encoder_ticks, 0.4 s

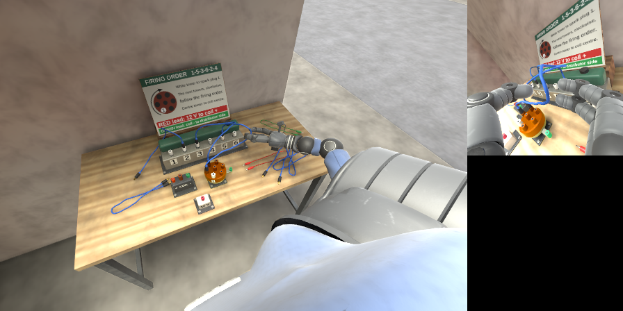R joints -20 26 38 108 -56 14 152, 617 -533 232, 87 49 -10, 37 -76 -53, 39, tips 0 -32 158, 15 30 160, -15 30 160. Torso joints 938. Base. Head -38 50. Camera 113 -57 900, 51 -40 -77, -62 -78 0
1824,2340,2483,3274,1416,2202,3782,39,0,-32,158,15,30,160,-15,30,160,938,0,0,2048,1612,2614

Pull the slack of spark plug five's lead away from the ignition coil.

1823,2340,2483,3274,1416,2201,3782,26,0,-26,158,15,22,160,-15,22,160,938,0,0,2048,1612,2614
